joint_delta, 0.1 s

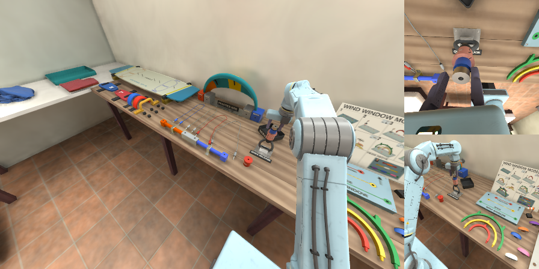R joints -32 45 -22 60 -12 92 150, 646 237 1011, 0 0 -100, 26 -97 0, 44. Torso joints 467. Base. Camera 6 234 1459, 58 44 -69, 60 -80 0

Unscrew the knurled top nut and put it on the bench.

R502502502492500509497460
